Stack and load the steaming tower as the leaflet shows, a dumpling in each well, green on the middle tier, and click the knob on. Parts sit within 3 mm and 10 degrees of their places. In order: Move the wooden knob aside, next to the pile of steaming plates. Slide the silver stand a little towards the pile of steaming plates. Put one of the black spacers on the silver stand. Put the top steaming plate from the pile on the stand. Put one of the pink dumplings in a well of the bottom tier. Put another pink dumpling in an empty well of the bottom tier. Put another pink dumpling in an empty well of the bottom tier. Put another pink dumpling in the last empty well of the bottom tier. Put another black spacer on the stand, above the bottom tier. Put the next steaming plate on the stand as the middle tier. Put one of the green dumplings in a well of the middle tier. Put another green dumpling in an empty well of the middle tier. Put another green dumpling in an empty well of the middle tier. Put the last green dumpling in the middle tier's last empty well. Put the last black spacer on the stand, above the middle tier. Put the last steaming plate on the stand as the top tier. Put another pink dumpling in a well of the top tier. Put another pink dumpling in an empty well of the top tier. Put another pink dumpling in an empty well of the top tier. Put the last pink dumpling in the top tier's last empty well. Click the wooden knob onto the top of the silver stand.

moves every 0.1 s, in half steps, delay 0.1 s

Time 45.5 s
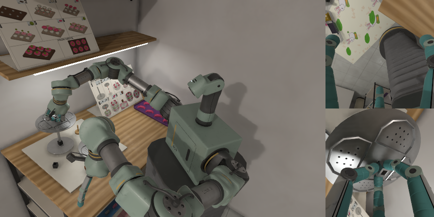C533 R386672459466591525427458553015t500490647i516506647m483506648e454609497 L470655356500600500456500590142t500582647i571459647m429459647e518606305

hold
hold
R504494498
R502494499
R499494503501498497500
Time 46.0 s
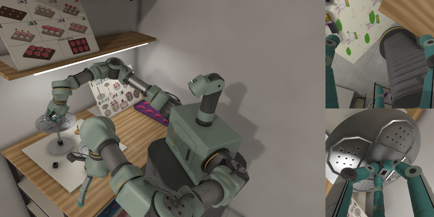C533 R386672459466591524426458553015t500490647i516506647m483506648e454610497 L470655356500600500456500590142t500582647i571459647m429459647e518606305

R499496503
R501502502
R503506501
R502510499
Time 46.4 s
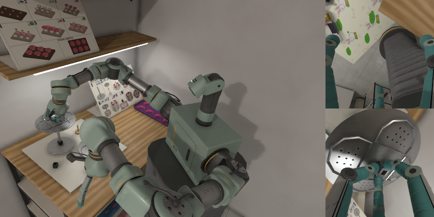C533 R386672460467591524425459553015t500490647i516506647m483506648e454610497 L470655356500600500456500590142t500582647i571459647m429459647e518606305

R504510498
R504510498
R504506500
R504502500
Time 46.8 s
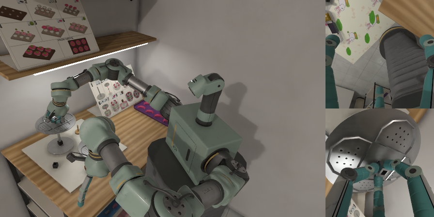C533 R385675460467591524425459553015t500490647i516506647m483506648e453611497 L470655356500600500456500590142t500582647i571459647m429459647e518606305

hold
hold
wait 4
R506494499
hold
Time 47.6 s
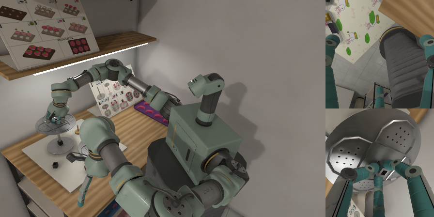C533 R385676460467591524425459553015t500490647i516506647m483506648e453611497 L470655356500600500456500590142t500582647i571459647m429459647e518606305

hold
hold
R504514500
R504534500
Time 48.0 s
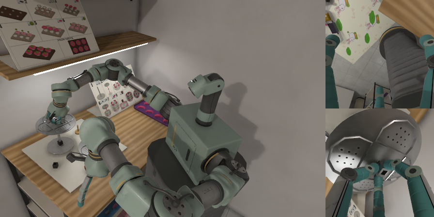C533 R386676460467591524425459553015t500490647i517506647m483506647e453611497 L470655356500600500456500590142t500582647i571459647m429459647e518606305

R504562500
R504582500
R504594500
R504596500
